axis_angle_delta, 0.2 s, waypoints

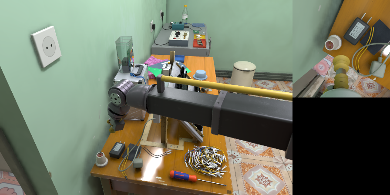R 783 384 917, 33 15 -93, -9 -98 -19, 40. Camera 232 573 1415, 72 -44 -54, -54 -84 -4

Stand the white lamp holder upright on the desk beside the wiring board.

position: -1.0 3.0 -3.0; rotation: -0.20 -0.08 0.98 9.7
